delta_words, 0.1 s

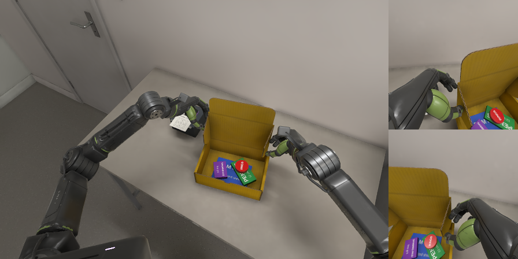R 184 681 419, -51 83 24, 52 7 85, 30, tips 15 25 124, 24 70 125, 6 70 125, -10 40 66, -22 39 60. L -24 678 538, 52 83 -20, -32 -3 -95, 40, tips 15 -19 124, 24 -74 126, 6 -74 125, -10 -40 66, -22 -40 59. Base. Camera 874, -7 80 60, 100 9 0

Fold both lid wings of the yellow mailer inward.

R right 2 ccw 3 close 1t501500501i500499501m500500500r500500499l500500500 L right 7 near 2 cw 8 tipright 1 open 1t502500500i500500500m500500500r500500499l500500500 B500500500
